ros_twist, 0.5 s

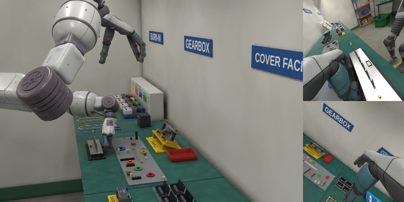R 630 -289 540, 0 0 -100, 100 0 0, 119, tips 21 -14 152, 30 130 154, 6 130 155. L 657 220 6, -14 2 -99, 13 99 0, 30, tips 24 -23 135, 25 -93 136, 9 -54 93. Base. Camera 266 -1655 691, 32 92 -22, 94 -34 -2

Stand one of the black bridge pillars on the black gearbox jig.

right_twist: {linear: {x: 0.000, y: 0.000, z: 0.000}, angular: {x: 0.00, y: 0.00, z: 0.00}}
right_gripper: {position: 0.119}
right_thumb: {thumb_x: 0.000, thumb_y: 0.000, thumb_z: 0.000}
right_index: {index_x: 0.000, index_y: 0.000, index_z: 0.000}
right_middle: {middle_x: 0.000, middle_y: 0.000, middle_z: 0.000}
left_twist: {linear: {x: 0.001, y: 0.000, z: -0.007}, angular: {x: -0.02, y: -0.15, z: 0.00}}
left_gripper: {position: 0.030}
left_thumb: {thumb_x: 0.000, thumb_y: 0.000, thumb_z: 0.000}
left_index: {index_x: 0.000, index_y: 0.000, index_z: 0.000}
left_middle: {middle_x: 0.000, middle_y: 0.000, middle_z: 0.000}
cmd_vel: {linear: {x: 0.000, y: 0.000}, angular: {z: 0.000}}
